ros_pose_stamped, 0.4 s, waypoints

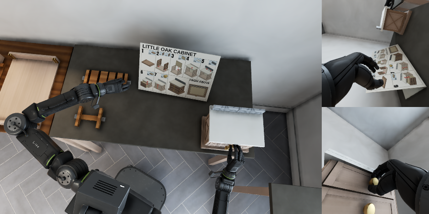R 531 -341 1050, 91 41 -1, 14 -31 94, 19, tips 13 23 104, 20 54 105, 5 55 105, -8 33 55, -18 32 50. L 519 269 1121, 71 0 -71, -36 86 -35, 28, tips 13 -19 104, 20 -59 105, 5 -60 106, -8 -34 55, -18 -33 50. Base. Camera 212 -110 2087, 29 16 -94, 50 -87 1
right_pose: {position: {x: 0.5308, y: -0.3405, z: 1.0499}, orientation: {x: 0.482, y: 0.520, z: 0.650, w: 0.275}}
right_gripper: {position: 0.0186}
right_thumb: {thumb_x: 0.0126, thumb_y: 0.0231, thumb_z: 0.1044}
right_index: {index_x: 0.0198, index_y: 0.0540, index_z: 0.1050}
right_middle: {middle_x: 0.0049, middle_y: 0.0545, middle_z: 0.1052}
right_ring: {ring_x: -0.0080, ring_y: 0.0335, ring_z: 0.0552}
right_little: {little_x: -0.0175, little_y: 0.0324, little_z: 0.0503}
left_pose: {position: {x: 0.5193, y: 0.2689, z: 1.1208}, orientation: {x: -0.242, y: 0.892, z: -0.098, w: 0.369}}
left_gripper: {position: 0.0279}
left_thumb: {thumb_x: 0.0126, thumb_y: -0.0190, thumb_z: 0.1044}
left_index: {index_x: 0.0197, index_y: -0.0592, index_z: 0.1051}
left_middle: {middle_x: 0.0051, middle_y: -0.0598, middle_z: 0.1056}
left_ring: {ring_x: -0.0084, ring_y: -0.0342, ring_z: 0.0552}
left_little: {little_x: -0.0182, little_y: -0.0327, little_z: 0.0499}
base: {forward: 0.0000, left: 0.0000, turn_left: 0.000}

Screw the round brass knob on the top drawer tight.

right_pose: {position: {x: 0.5305, y: -0.3401, z: 1.0492}, orientation: {x: 0.495, y: 0.507, z: 0.657, w: 0.257}}
right_gripper: {position: 0.0000}
right_thumb: {thumb_x: 0.0197, thumb_y: 0.0698, thumb_z: 0.0726}
right_index: {index_x: 0.0159, index_y: 0.0302, index_z: 0.0930}
right_middle: {middle_x: 0.0039, middle_y: 0.0306, middle_z: 0.0904}
right_ring: {ring_x: -0.0080, ring_y: 0.0335, ring_z: 0.0522}
right_little: {little_x: -0.0175, little_y: 0.0324, little_z: 0.0483}
left_pose: {position: {x: 0.5194, y: 0.2689, z: 1.1207}, orientation: {x: -0.242, y: 0.892, z: -0.098, w: 0.369}}
left_thumb: {thumb_x: 0.0127, thumb_y: -0.0183, thumb_z: 0.1044}
left_middle: {middle_x: 0.0051, middle_y: -0.0606, middle_z: 0.1056}
left_ring: {ring_x: -0.0085, ring_y: -0.0348, ring_z: 0.0550}
left_little: {little_x: -0.0175, little_y: -0.0328, little_z: 0.0492}
base: {forward: 0.0001, left: 0.0000, turn_left: 0.000}
